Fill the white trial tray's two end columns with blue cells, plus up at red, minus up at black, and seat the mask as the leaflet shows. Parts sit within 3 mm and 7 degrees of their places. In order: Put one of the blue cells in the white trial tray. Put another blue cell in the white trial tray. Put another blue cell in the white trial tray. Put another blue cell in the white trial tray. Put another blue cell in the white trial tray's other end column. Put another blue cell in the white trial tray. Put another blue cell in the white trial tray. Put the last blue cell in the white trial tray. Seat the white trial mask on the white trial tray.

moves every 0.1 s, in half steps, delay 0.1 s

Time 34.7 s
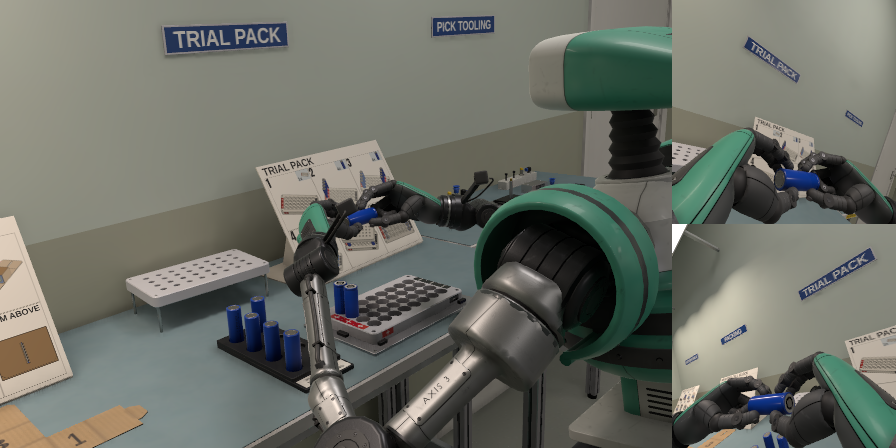C516 R512581530418524447444444561019t516531623i524565625m506565624r490540563l479539556e635631538 L504582524560525576561546436019t515470624i524436625m506436625r490458556l478458551e503614395

Rr500500497l500501498 L500500500498500499500t501491498i499505499m500504499
Rl500500498 L500500500496500498500t501500500i500499500m500501500
Rr500501497l500500498 L500498500496500498500t500501500m500499500
L500498500496500495500t500501500i500498500m500498500
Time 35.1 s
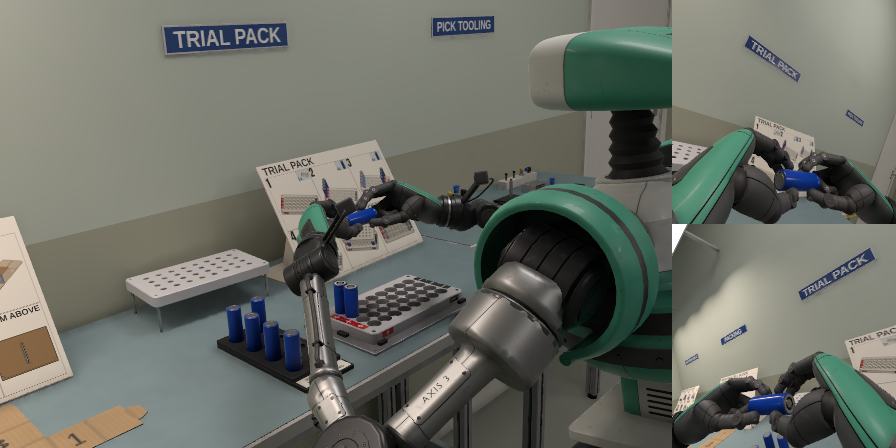C516 R512581530418524447444444561019t515531624i524564625m506565624r490540560l479540554e635631538 L503582523560526575562545435021t515471624i524435625m506435625r490458556l478458551e503613395

Rr500501498l500501498 L491498491t500501500i500498500m500497500
L476498476t500502500i500497500m500497500
L457504457496502507500t500503500i500497500
Rr500501499l500501499 L444510443492508520500t500502500
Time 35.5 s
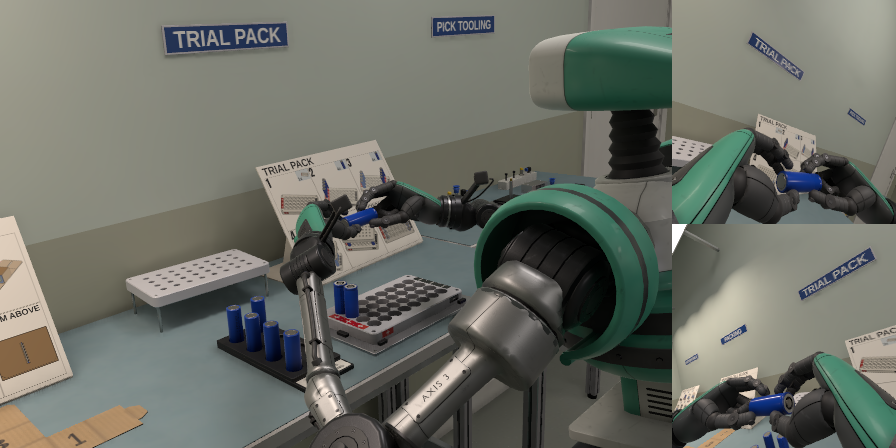C516 R512581530418524447444444561019t515531624i524564625m506565624r490541557l478541552e635631538 L500582521561526575563543435026t515473624i524432625m506432625r490458556l478458551e504613392

R502498501505496498500 L445518442486514535500m500499500r500502502l500501501
R504500505512492495500 L459524453482518547500t500501500i500499500m500499500r500502506l501502505
R503500506524488492500r500501499 L473528465479520552500t500502500m500499500l500501504
R499500502536482487500 L481528472477522556500m500499500l500500504
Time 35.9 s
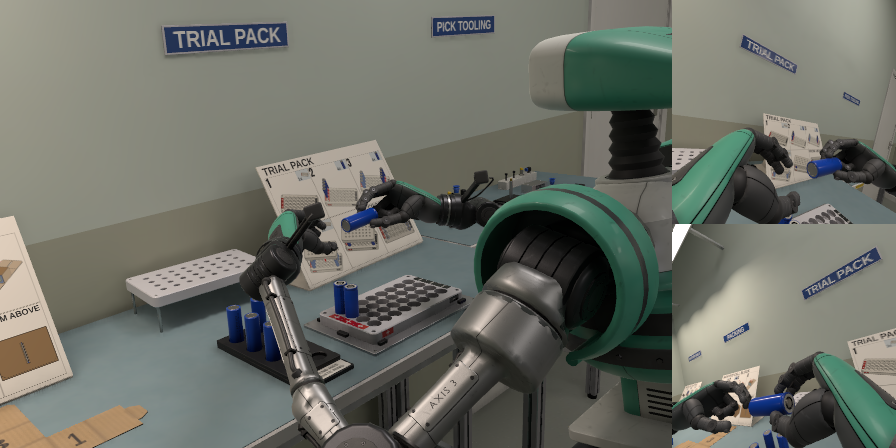C516 R513582530421529446441442556019t515531624i524564625m506565624r490542556l478542551e637626544 L491587510558548566544549425030t515475624i524430625m506431625r490460560l478460554e503611390

R495500497544478485500 L483530473476522555500r500500502l500501504
R494498495548474482500 L483532473476520553500r500500502l501501504
R492500494550474481500 L483532473478520554500r500500502l501501503e480460496
R493500492552474482500 L487532473478520554500r500500502
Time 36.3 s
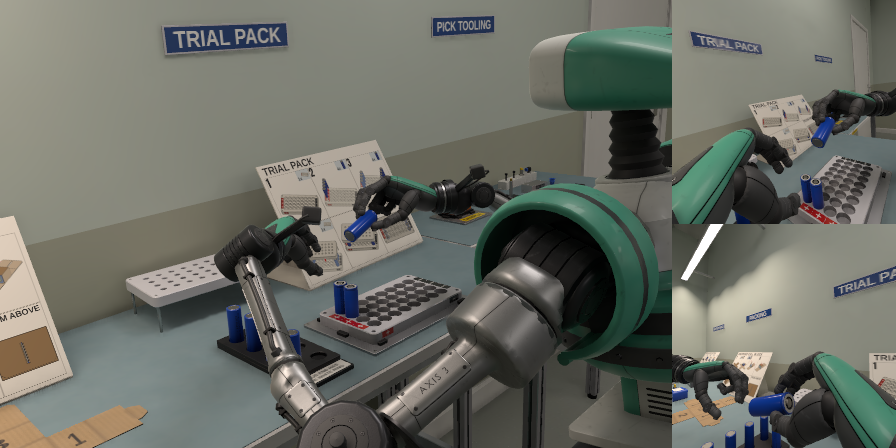C516 R512583530434553447428436526019t515531624i524564625m506565624r490542556l478542551e636611558 L487594504543577548514547413032t515477624i524430625m506430625r490460563l478461558e499604390

R491502491550472481500 L487532473477520556500r500500502
R492502489550472481500 L487534473478520554500r500500502
R490502488550474483500 L485534472478520554500
R490502488550474483500 L487534473476520553500
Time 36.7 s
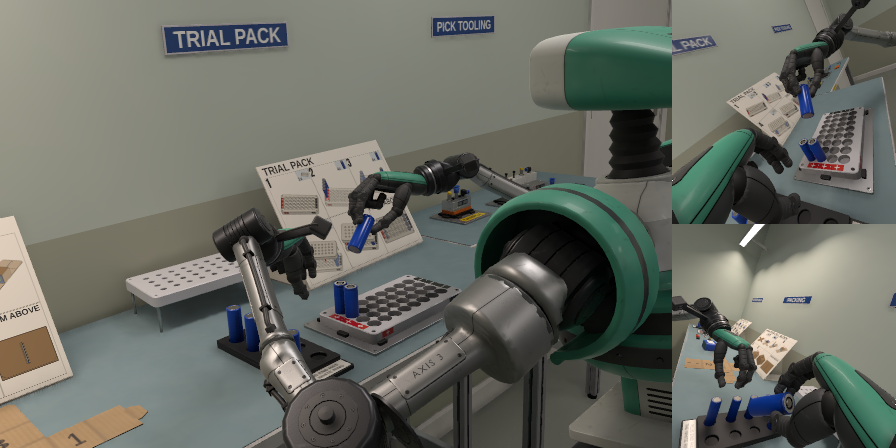C516 R511585528451577460419443490019t515531624i524564625m506565624r490542556l478542551e627601562 L483602498515594531486533407032t515477624i524430625m506430625r490460566l479461559e496598389

R490502488550474481500 L487534473476520553500
R491502486550474481500 L489534474479520552500
R492508485550474483500 L490530477483516545500
R492514485550474483500 L493522483487512534500
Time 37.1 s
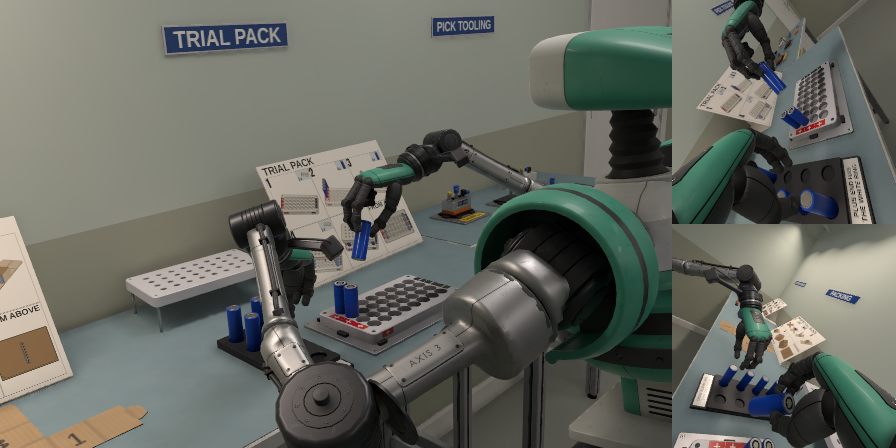C516 R510587527466592482418462458019t515531624i524564625m506565624r490542556l478542551e616591563 L479609492483597516464510407032t515477624i524430625m506430625r490460566l479461559e496593387

R491530486550476483500 L497514489492508520500
R491552486550476483500t503517495m499492498r499501500 L498506495495504509500
R493578487544478485500
R496594491531484489500
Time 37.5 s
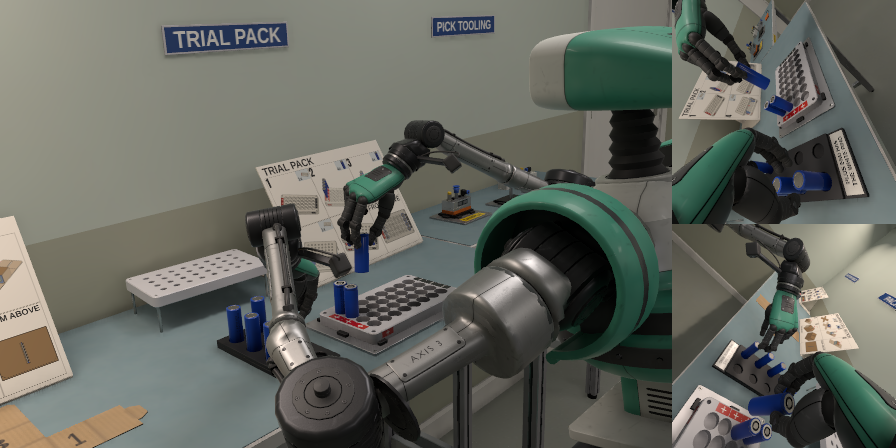C516 R508596525478597510425490435019t516531624i524564625m506565625r490543556l478542551e608585561 L477612490472595512459500409032t515477624i524430625m506430625r490460566l479461559e496592386

R497592496517492493500
R499572497508496497500
R501544498
hold
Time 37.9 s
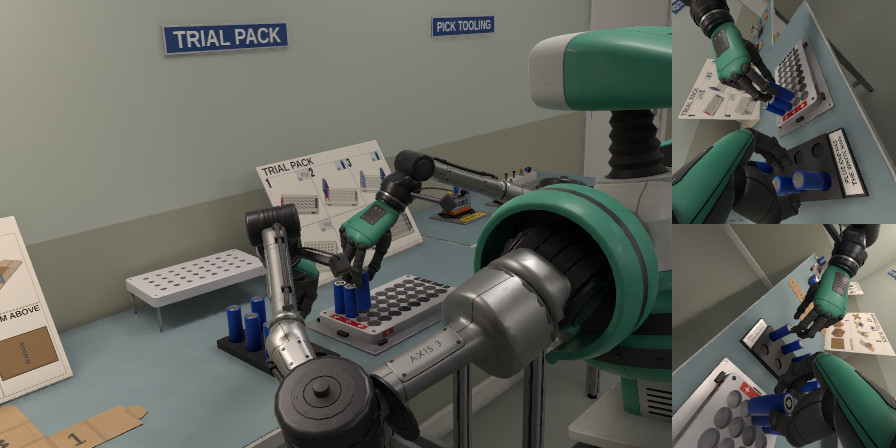C516 R508612525481596521429501430019t516531624i524565625m506565625r490543556l478542551e608590560 L477612490472595512460500409032t515477624i524430625m506430625r490460566l479461559e496592386

R500504500t501516495
hold
R500498500
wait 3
R500496500
Rt500516495
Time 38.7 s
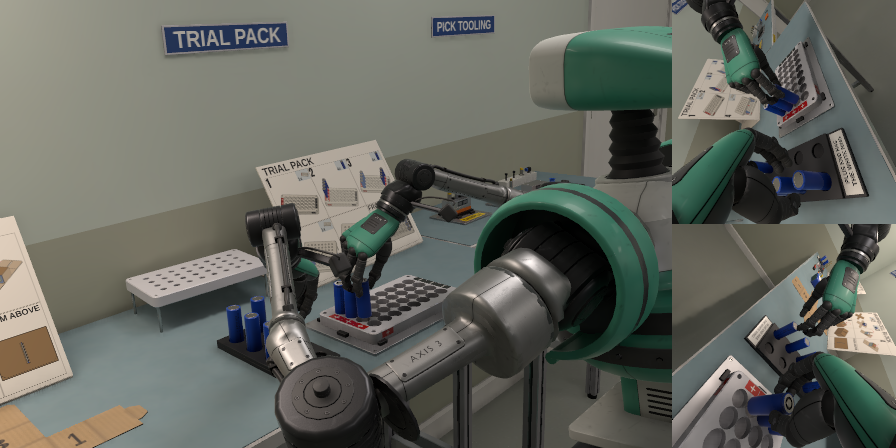C516 R508613525481596521429501430019t516531624i524565625m506565625r490543556l478542551e608591560 L477612490472595512460500409032t515477624i524430625m506430625r490460566l479461559e496592386

hold
hold
hold
R502502501501500503500
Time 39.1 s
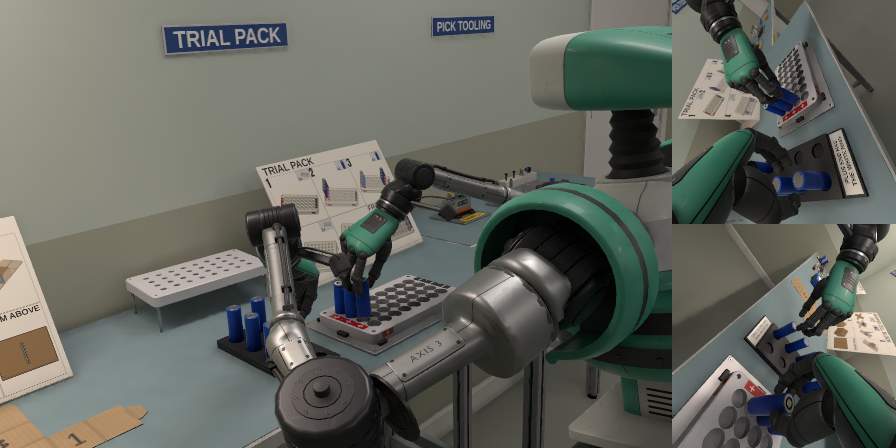C516 R508613525481596521429501430019t516531624i524565625m506565625r490543556l478542551e608591560 L477612490472595512460500409032t515477624i524430625m506430625r490460566l479461559e496592386

R502504501
R503506504502500505500
R501506503
R501508503500500504500
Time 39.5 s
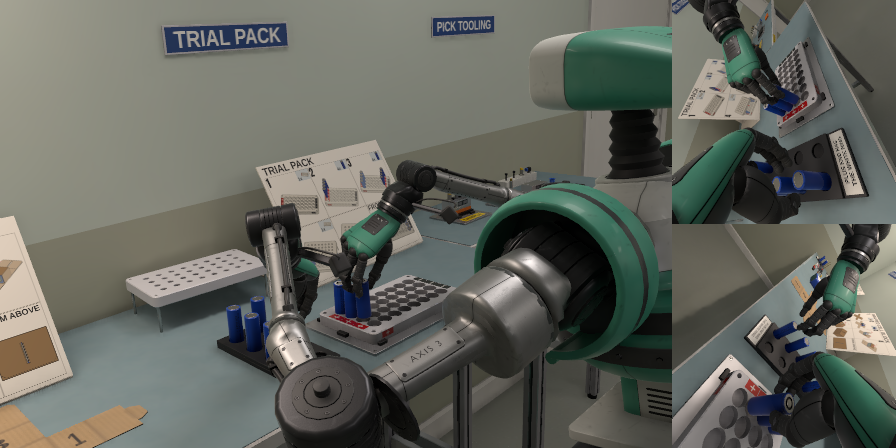C516 R508614525478595521429499430019t516531624i524565625m506565625r490543556l478542551e610592560 L477612490472595512460500409032t515477624i524430625m506430625r490460566l479461559e496592386

R501508503500500504500
R501508503
R500508500
R500508500e503498504
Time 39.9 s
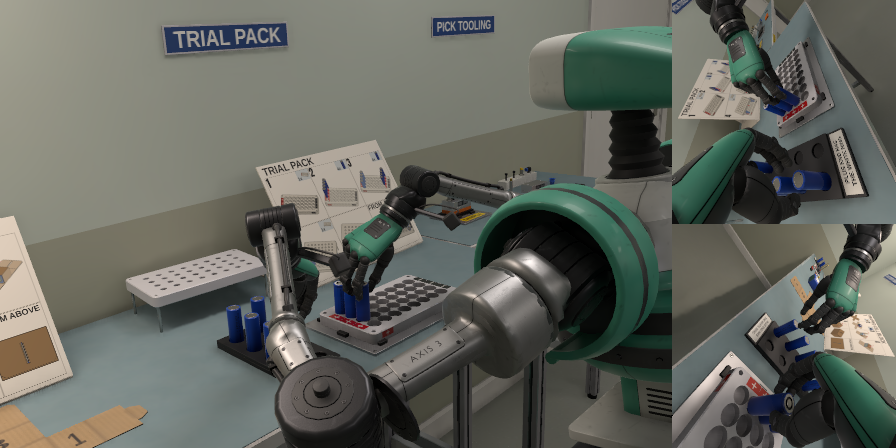C516 R508616526476595521429498430019t516531624i524565625m506565625r490543556l478542551e611593560 L477612490472595512460500409032t515477624i524430625m506430625r490460566l479461559e496592386

R501510498
R500510500
R500508500
R500504500
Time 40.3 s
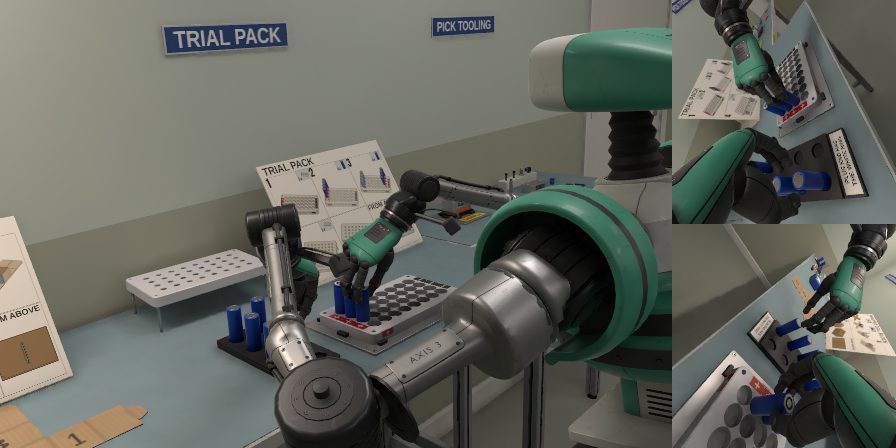C516 R508618526476595521429498430019t516531624i524565625m506565625r490543556l478542551e611593561 L477612490472595512460500409032t515477624i524430625m506430625r490460566l479461559e496592386

hold
hold
R502500501500502500500t500512496i499493498m500494497 L499518502
R500500500500504500500t500504499i500498499m500498499 L499538502t500498500i500503500m500502500
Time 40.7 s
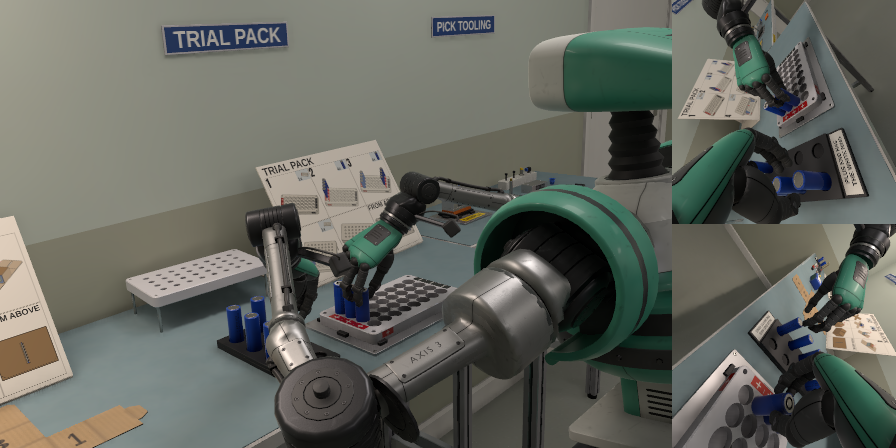C516 R508619526476595521428498430019t516531624i524565625m506565625r490543556l478542551e611593561 L477613490472595512460500409032t515477624i524430625m506430625r490460566l479461559e496592386

R501498498500506500500t500499500i500501500m500501500 L499548502502500501500t500492500i500508500m500508500
R501498498500506500500t500499500i500502500m500501500 L500542500t500499500i500501500m500501500
R500498500500506500500t500499500i500502500m500502500 L502526501t501493499i500503499m500503499r500500499l500500499
R500494500500506500500t500498500i500502500m500502500 Lt501486496i499507498m500506498r500500497l501500497
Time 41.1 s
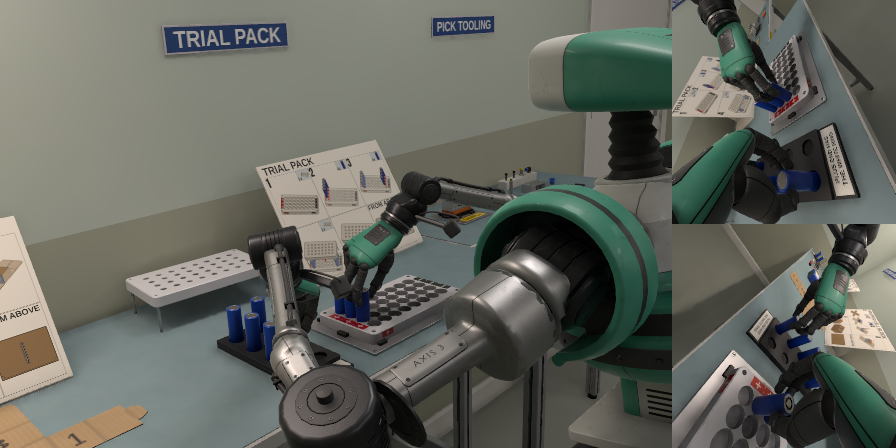C516 R508618525477595522426498433023t515529624i524567625m506567625r490543556l478542551e611593561 L477621490472595513460500409024t515472624i524434625m506433625r490460566l479461559e497594384

R500476500t500496500i500503500m500504500 Lt502480494i499510497m499509497
R502452501497502501500t500497500m500503500r500500501l500500501 L500496500t502483495r500500497
R506428505486508506500t500496500i500503500m500503500r500497503l500498504 L500478500t502483495i499509498m500508497r500500497l501500497
R511418510471514512500t500497500r500498506l500499503 L500454500m500508497
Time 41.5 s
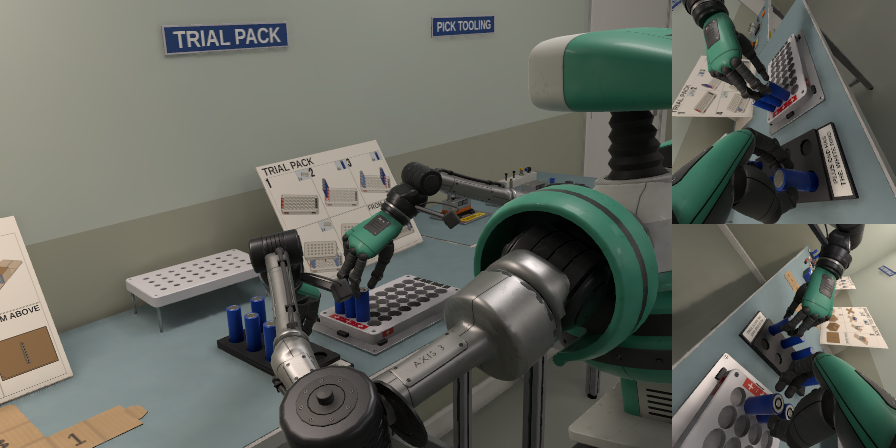C516 R508610526476595520423494436030t515525624i524570625m506570625r490542557l478541552e611591561 L477620490472595513459500409019t515469624i524435625m506435625r490460562l479461556e497593384

R516428517458520516500t500497500i500502500r500500504l501498505 L502422501501498498500r500500497
R519448519450524519500r500500503l501500503 L504402505501498494500r500499497l500500498
R520466522447526519500r500500502l500500503 L510402515508492480500
R518474521447526519500r500500502l500500502 L518418525515488463500
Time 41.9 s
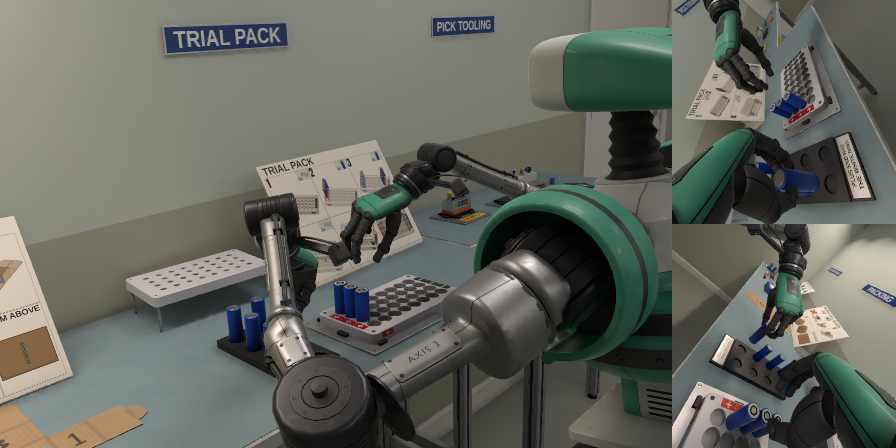C516 R511598528466594493417467455034t515522624i524572625m506571625r490541562l478540557e621595563 L478603491477596515462505408019t515469624i524435625m506436625r490460559l479461553e494593390

R518476521447524519500r500500502e564536498 L523446533521484452500i498510497r500499498l500499499
R519476519447524519500r500500502l501500501 L524466535523484449500
R519478519447526519500r500500502l501500501 L524478535523482449500
R520480517447526519500 L526480536523482449500r499499499l500499499
